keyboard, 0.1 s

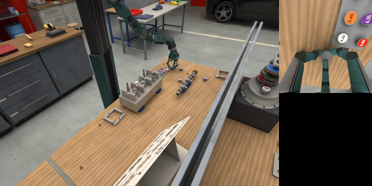R 275 768 1267, 0 100 0, -56 0 83, 27, tips 0 -19 152, 21 12 152, -20 11 152. Base. Camera 799, -4 65 76, 100 6 0

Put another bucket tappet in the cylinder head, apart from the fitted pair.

> a1 r11 s1 e1 x15
